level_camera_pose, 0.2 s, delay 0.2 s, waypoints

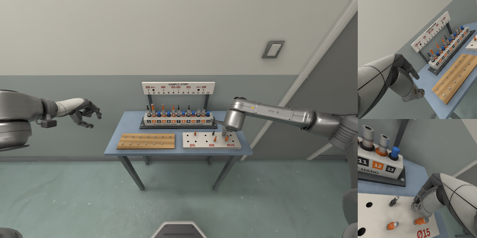R 273 562 469, 1 100 2, 49 -2 87, 0, tips 16 38 134, 17 61 136, 7 47 76, -11 44 69. L -361 363 370, 7 98 19, -33 21 -92, 18, tips 15 -27 134, 17 -75 136, 7 -47 80, -11 -44 71. Base. Head 0 43. Camera 593, 0 69 72, 100 0 0
R568640367501600502549498587000t500500500i500500500m500500500r500500500 L410591343507598519467521408018t500500500i500500500m500500500r500500500 B500500500 E500500

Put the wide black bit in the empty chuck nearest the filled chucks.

R564628370501600502549498587000t500506498i501494498m500500495r500500495 L410591342507598520467521408018m499499499 E500499
